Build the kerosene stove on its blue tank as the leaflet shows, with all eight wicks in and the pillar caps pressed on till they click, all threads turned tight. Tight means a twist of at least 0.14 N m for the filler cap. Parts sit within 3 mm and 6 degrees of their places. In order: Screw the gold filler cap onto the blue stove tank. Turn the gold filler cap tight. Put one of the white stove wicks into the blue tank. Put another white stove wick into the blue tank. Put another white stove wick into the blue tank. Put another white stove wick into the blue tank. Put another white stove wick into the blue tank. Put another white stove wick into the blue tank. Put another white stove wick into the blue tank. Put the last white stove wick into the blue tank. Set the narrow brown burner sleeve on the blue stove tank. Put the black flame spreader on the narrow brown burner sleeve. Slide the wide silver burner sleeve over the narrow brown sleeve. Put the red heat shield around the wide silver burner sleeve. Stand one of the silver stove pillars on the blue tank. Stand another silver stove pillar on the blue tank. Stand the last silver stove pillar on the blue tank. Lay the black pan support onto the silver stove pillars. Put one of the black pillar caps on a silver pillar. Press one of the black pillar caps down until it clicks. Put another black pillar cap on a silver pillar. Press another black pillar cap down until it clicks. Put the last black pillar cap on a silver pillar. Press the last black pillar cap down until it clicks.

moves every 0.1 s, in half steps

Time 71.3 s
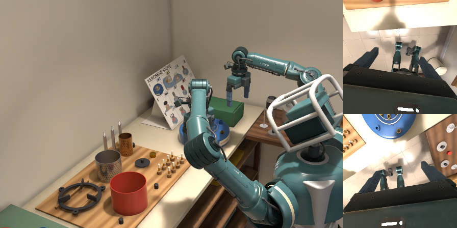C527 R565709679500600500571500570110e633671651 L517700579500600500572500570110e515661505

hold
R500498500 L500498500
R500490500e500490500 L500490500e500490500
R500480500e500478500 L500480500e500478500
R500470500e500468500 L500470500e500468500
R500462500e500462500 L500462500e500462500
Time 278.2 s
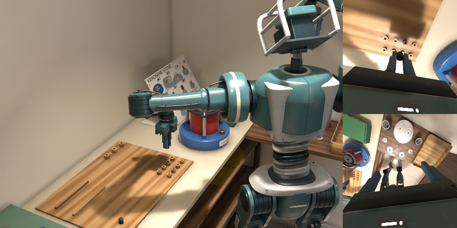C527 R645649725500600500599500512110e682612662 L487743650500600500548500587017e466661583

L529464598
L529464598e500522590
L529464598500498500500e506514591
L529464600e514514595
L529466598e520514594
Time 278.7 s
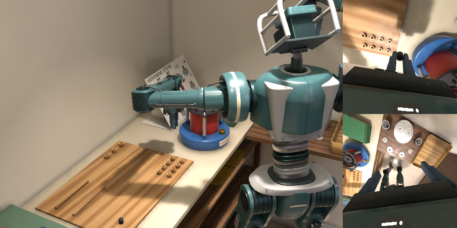C527 R645649725500600500599500512110e682612662 L495734676500600499548501588017e468667608

L532466596e525504591
L531464598
L529464600
L529466598
L530466596502500500500
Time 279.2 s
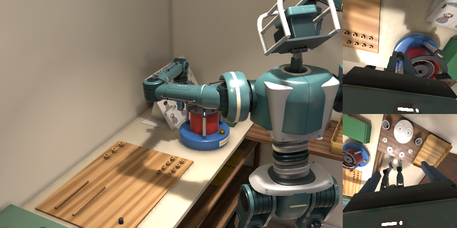C527 R645649725500600500599500512110e682612662 L503724702500600499548501588017e477668632

L530464596
L528466593
L523472578
L516482554
L508488532
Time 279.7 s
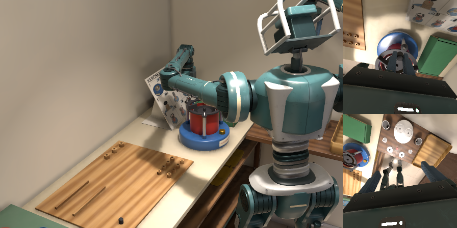C527 R645649725500600500599500512110e682612662 L510717724501600499548500588017e493666651

L503494517
L501498506
L500500502
hold
hold
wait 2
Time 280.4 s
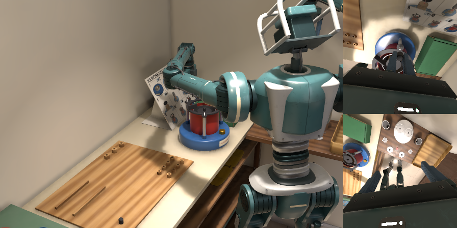C527 R645649725500600500599500512110e682612662 L511716726500600500548500588017e495665653

L498518502
L498536502502500502500e498508498
L498542502
L498536500
L500530500
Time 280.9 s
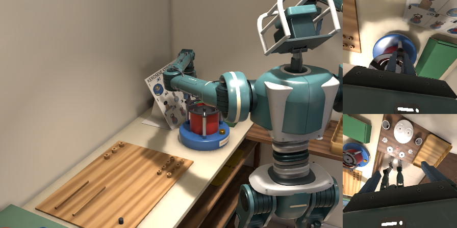C527 R645649725500600500599500512110e682612662 L510724726499600500548500588017e495668653

L500524500
L500514500
L500506500
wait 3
L500500500500500500510
L500500500500500500508
hold
hold
